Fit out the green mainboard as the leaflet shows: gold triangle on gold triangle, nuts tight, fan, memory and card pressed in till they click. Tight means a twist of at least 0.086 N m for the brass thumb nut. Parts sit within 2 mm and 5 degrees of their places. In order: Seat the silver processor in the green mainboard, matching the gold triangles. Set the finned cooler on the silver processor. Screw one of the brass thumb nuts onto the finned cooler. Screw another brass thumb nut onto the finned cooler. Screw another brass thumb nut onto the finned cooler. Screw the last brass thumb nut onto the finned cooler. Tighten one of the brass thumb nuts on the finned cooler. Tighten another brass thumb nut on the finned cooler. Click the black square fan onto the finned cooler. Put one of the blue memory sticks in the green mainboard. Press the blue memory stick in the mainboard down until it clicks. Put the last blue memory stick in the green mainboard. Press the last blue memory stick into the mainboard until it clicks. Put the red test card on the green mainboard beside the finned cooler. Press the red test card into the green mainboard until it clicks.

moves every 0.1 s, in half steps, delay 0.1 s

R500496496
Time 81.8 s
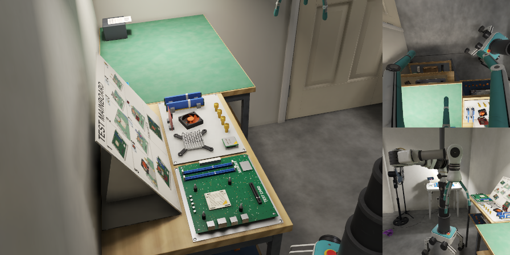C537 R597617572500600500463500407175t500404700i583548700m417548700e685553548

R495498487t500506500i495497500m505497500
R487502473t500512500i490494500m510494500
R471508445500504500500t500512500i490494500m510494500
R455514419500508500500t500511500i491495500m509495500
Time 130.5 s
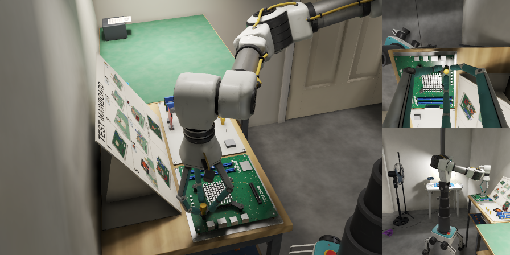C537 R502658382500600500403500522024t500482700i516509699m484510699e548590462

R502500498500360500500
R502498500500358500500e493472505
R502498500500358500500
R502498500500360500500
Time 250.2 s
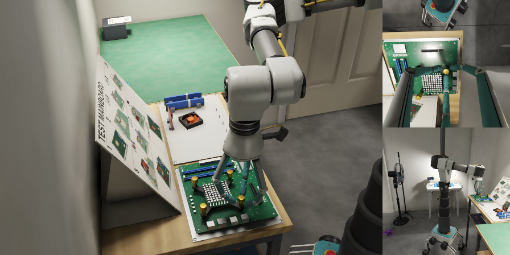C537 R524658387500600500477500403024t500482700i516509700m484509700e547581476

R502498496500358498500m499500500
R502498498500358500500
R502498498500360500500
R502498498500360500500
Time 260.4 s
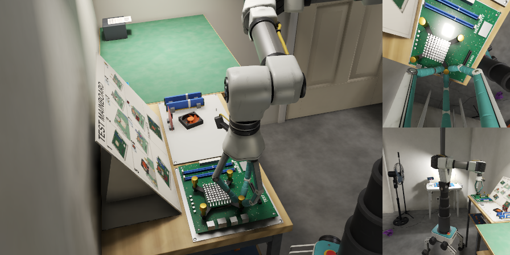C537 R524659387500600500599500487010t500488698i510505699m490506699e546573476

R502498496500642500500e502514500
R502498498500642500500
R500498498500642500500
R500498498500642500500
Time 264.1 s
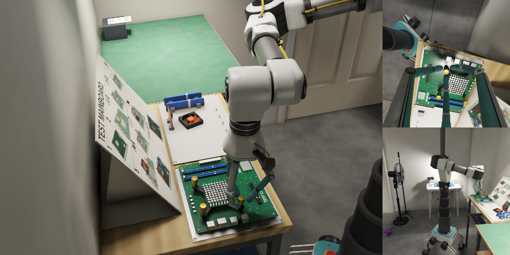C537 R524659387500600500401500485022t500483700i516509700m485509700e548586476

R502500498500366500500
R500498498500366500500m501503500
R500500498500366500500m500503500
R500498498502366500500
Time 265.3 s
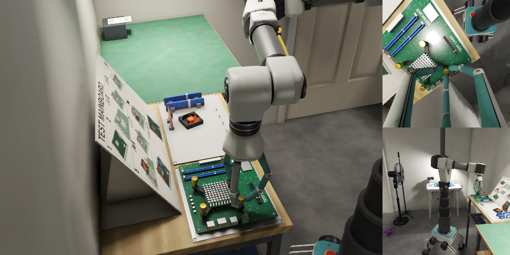C537 R524659387500600500559500419015t500486700i512507700m488507699e546575476

Rt500510496i488493495m511493495
Rt500515494i482489491m518490492
R500498498t500517493i480487490m520489491
hold
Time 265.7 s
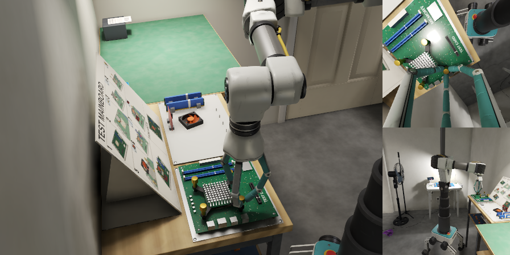C537 R524659387500600500562500422010t500488699i509506699m490506699e546575476

R500498498500524500500t500516494m518488492
R502498498500566500500
R502498498500606500500
R502498498500628500500e502516500
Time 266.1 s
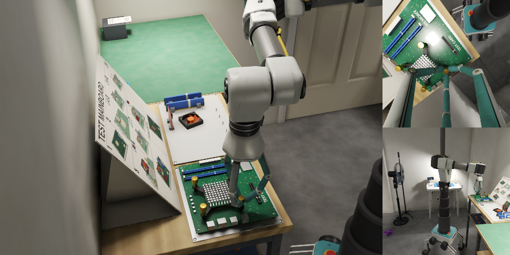C537 R524659387500600500537500407010t500488698i510505699m491507699e546577476

R502498498500636500500
R502498498500638500500
R502498498500638500500
R502496498500638500500t500518493i475489489m519484490
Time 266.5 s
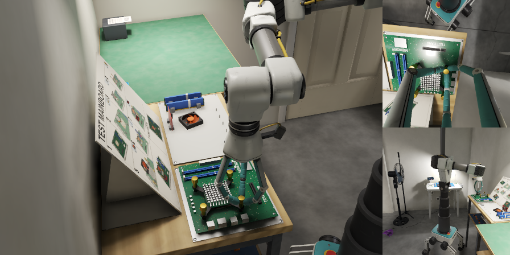C537 R524659387500600500470500405010t500488698i511504699m492507698e546579476

R502496498500638500500t500520492i472488487m521482488e504522500
R502498496500638500500t500522491i469487485m523480487
R502498496500622500500
R502496496500596500500i468488485m523479487
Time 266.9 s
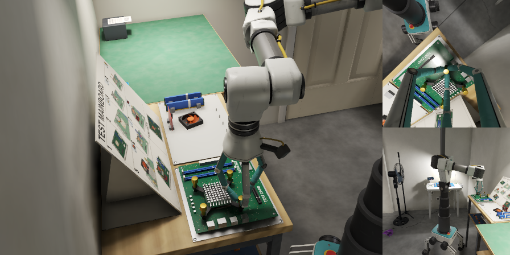C537 R524659387500600500407500462009t500489698i511504699m492507698e547584476

R502496496500570500500m522479487
R502496496500556500500
R502496496500550500500m522478486
R502496496500548500500i467489484m521477486
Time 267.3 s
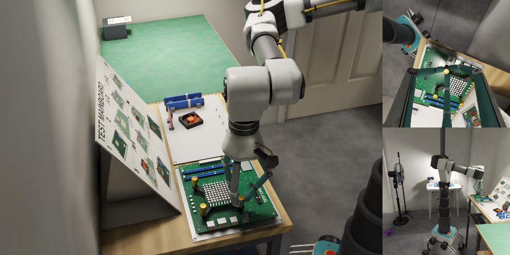C537 R524659388501600500400501499009t500489698i511503699m493508698e548587476

R502496496500548502500
R502496496500548502500
R502496496500548500500i466490484m520476487
R500496496500548500500e502506500
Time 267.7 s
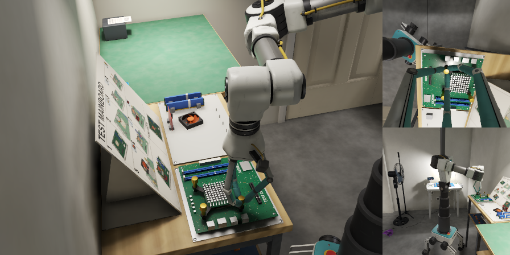C537 R524659388500600500404500526009t500489698i511504699m493508698e549589476

R500496496500548500500
R502496496500548500500t501521492i466491484m519475487
R502496496500540500500
R500496496500526500500t501521492i465492484m519474487
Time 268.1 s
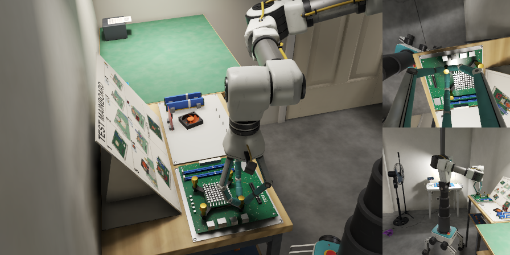C537 R524659388500600499413500549009t500489698i511503699m493508698e549590476

hold
Rt501521492m519473487
hold
Rt501521492i464493484m518472487
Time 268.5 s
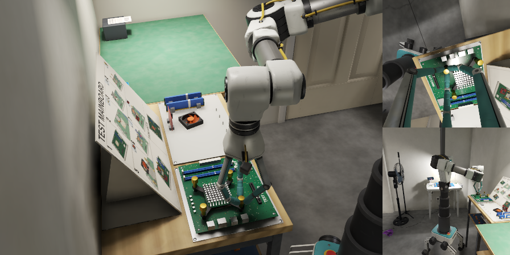C537 R524659387500600499417501555009t500489698i511504699m492507698e549591476

Rt501516494i473494489m517484491
Rt500506498i490498497m505493497
Rt500499500i501500500m499500500
Rt500499500m499500500
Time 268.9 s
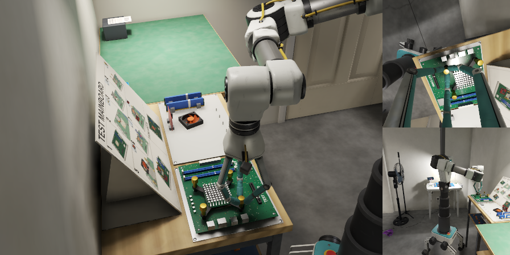C537 R524659387500600499417501555011t500488698i511504699m492508699e549591476

R502498498t500498500i502501500m499500500
Rt500498500i502501500m499500500
Rt500498500i502501500m498500500
Rt500499500
Ri502501500m498501500
Rt500499500i501502500m497500500
Rt500498501i501503500m497500500
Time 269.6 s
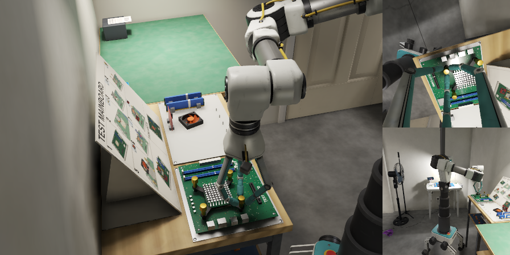C537 R524659387500600499417501555020t500484698i515506699m487510699e549591476

Rt500498501
hold
Rt500499500m499500500
Ri500501500
R500488498
R502472498
R490462495502490500500
R473466491502474500500
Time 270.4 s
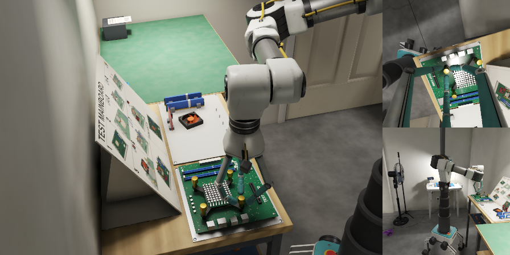C537 R524656387500600499417501555024t500482699i516509699m484510699e549589476

R461478488500446500500
R463488488500414500500
R471494489500390500500e491466487
R477498492500378500500
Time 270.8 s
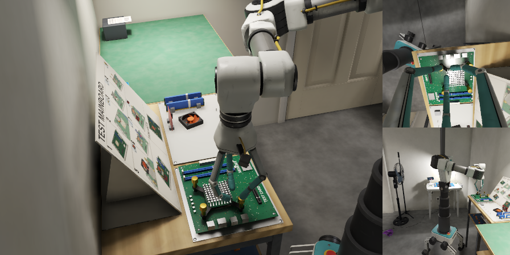C537 R519653386500600500405501532024t500482699i516509699m484510699e547586473

R480498494500374500500
R480500494500374500500
R480498494500374500500
R481498492500374500500
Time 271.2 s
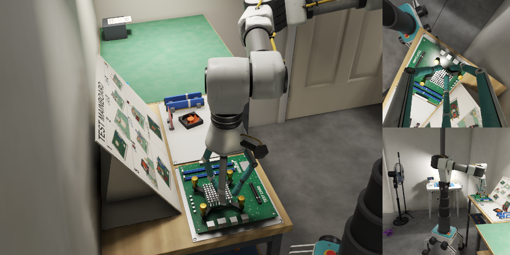C537 R515653385500600500411500455024t500482699i516509699m484510699e546580471

R481498492500374500500e495478487
R480498494500374500500e495478487
R480500494500372500500e497476492
R480498494500372500500
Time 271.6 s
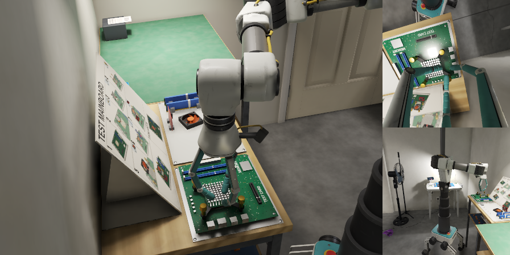C537 R512653384501600500455500411024t500482699i516509699m484510699e546578470

R480500494500374500500
R479502492500376500500
R473508491500394500500
R465518491500428502500
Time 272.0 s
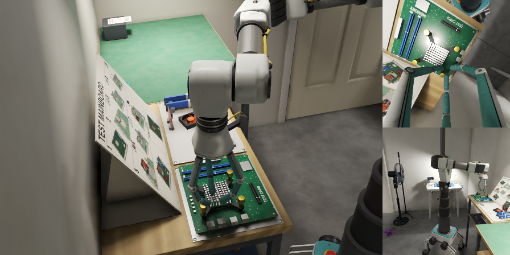C537 R508653384501600500526500404024t500482699i516509699m484510699e545575467

R467524491500462502500
R478526494500484502500
R492520495
R500514498
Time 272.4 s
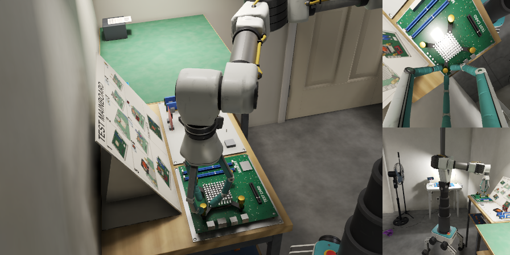C537 R502657382500600500556500417024t500482699i516509699m484510699e545576464

R502506498500500500500t500505500i496498500m503498500
hold
Rt500505500i496498500m503498500
Rt500504500i496498500m503498500
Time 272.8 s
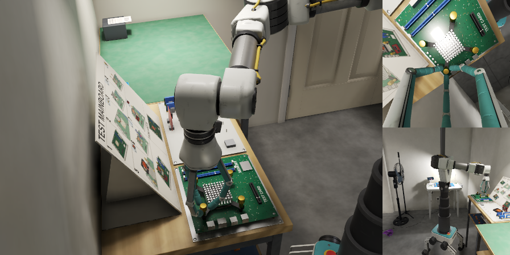C537 R502659382500600500557500418016t500486699i512507699m487508699e545577463

Rt500499500i497498500m503498500
Rt500503499i497498499m503498499
Rt500512495i487492494m512493495
Rt500520492i478487489m521488490
Ri478487490
Rt500516494i480488491m518489492
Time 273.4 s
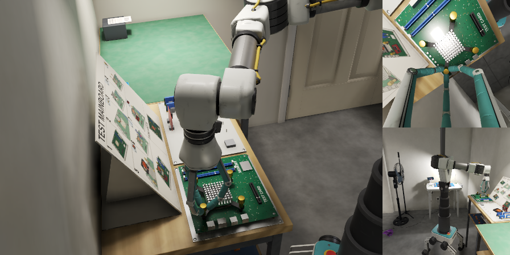C537 R502659382500600500556500417010t500489698i510506699m491506698e545577463

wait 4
R502496498
hold
hold
R502496498500544500500
R502496498500586500500e500504498
R502496498500622500500
R504496498500630500500t500517494i479487490m519488491
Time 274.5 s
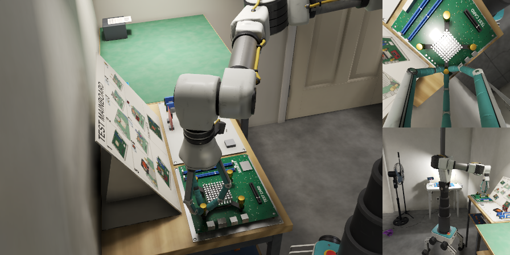C537 R502659382500600500531500405010t500489698i510506699m491506698e545578463

R504496498500634500500t500516495i480488491m518488492
R504496498500634500500e502512500
R502496498500636500500t500517494i479487490m519487491
R502496498500634500500t500520492i476485488m522485489
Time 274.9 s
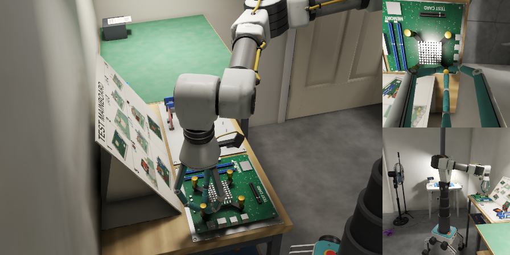C537 R502659382500600500465500406010t500488699i510506699m490506698e546580463

R504496496500634500500t500522491i472484486m525483487
R504496496500630500500t500523490i470484485m525482486
R504496496500606500500i470485485e502512498
R504496496500578500500i469486485m523480487
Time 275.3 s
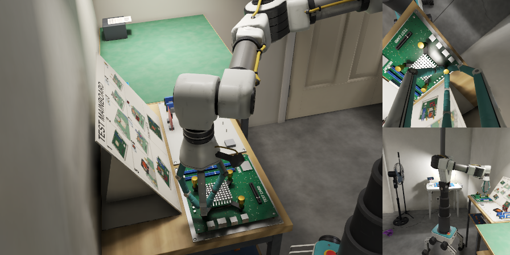C537 R502659383501600500406500465010t500489698i511504699m493508698e546584463

R502496496500556500500
R502496498500546500500t500519492i471491487m519478488
R502496498500542500500t500522492i468490485m520475487
R502496498500542502500i467492485m520473487
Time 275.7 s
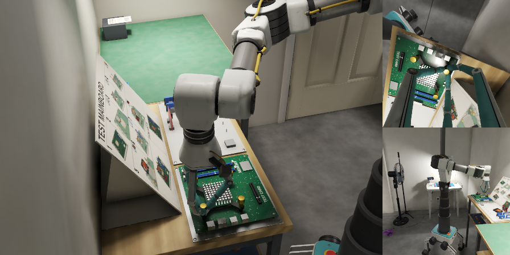C537 R502659382501600500400501499010t500490698i511502698m494510698e547585463

R502496498500542502500i466492485
R502496498500542500500i466493485m519472486
R502496498500542500500m518471486
R502496498500542500500
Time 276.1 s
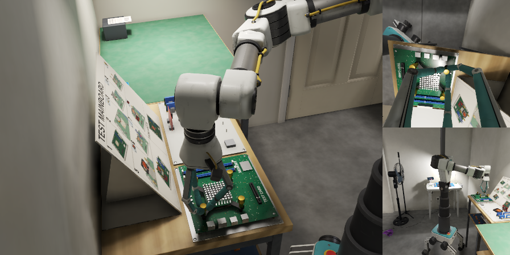C537 R502659382500600500403500522009t500489698i511503699m494510698e547587463

R502496498500542500500t501522491i466493484m517470486
R502496498500542500500e500502498
R502496498500544500500t501522491i465494484m517468485
R504496498502544500500
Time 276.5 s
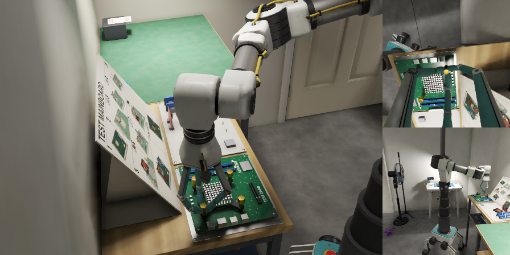C537 R502659382500600499409501542009t500489698i511503698m494510698e547588463

R504496498502544500500t501522491i465495484m516467485
R504496498500540500500
R502496498500528500500
Rt501521491i464496484
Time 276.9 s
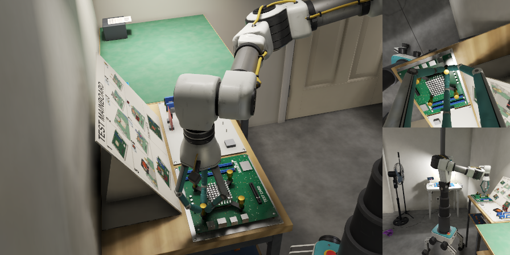C537 R502659382500600500422500563009t500490698i511503698m491507698e547589462

hold
Rt501522491i463497484
R504496498500502502500
Rt501521492i463497484
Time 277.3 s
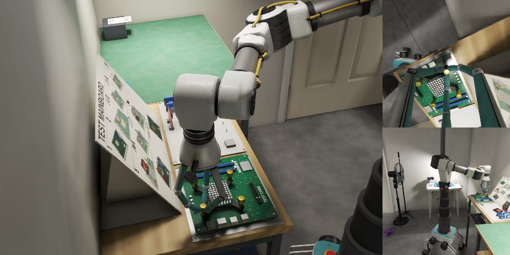C537 R502659382501600500426500568009t500490698i511504699m490506698e548589462

hold
hold
R502496500t501511496i482496493m512487494
Rt500500499i500500501m501500500
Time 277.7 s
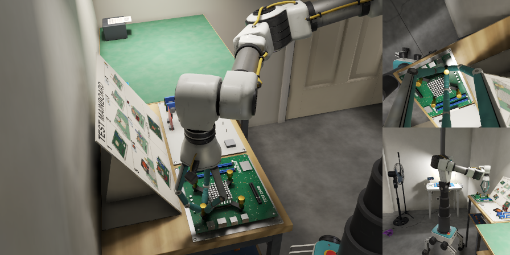C537 R502659382500600500427500568009t500490698i510504699m490506698e548589463

Rt500499500i501501500m499500500
Rt500499500m498500500
Rt500498500i500501499m498500500
Rt500498500i501501500m498500500
Rt500498500i502502500
Ri501501500
Rt500498501i501502500m499501500
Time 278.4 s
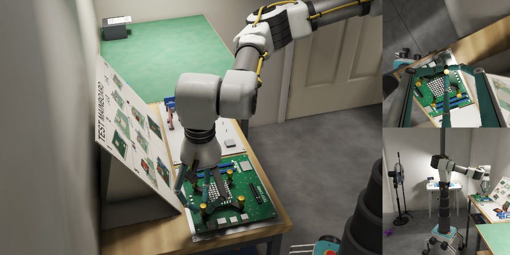C537 R502658382500600500427500568019t500484699i515507699m486509699e548589463

Rt500497501i501502500m498501500
hold
Ri501501500
Rt500499500
hold
Ri500501500m499500500
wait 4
R502484500
R502468502500498500500
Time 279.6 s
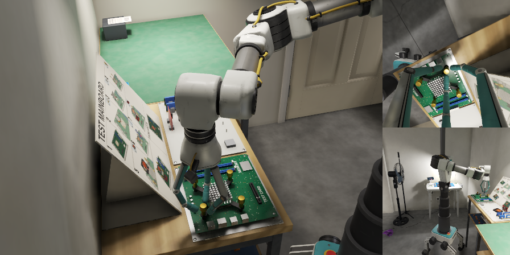C537 R502658382500600500427500568024t500482699i516509699m484509699e548589463

R498462518500488500500
R495468536500472500500
R490482545500442500500
R490490541500414500500e496476538
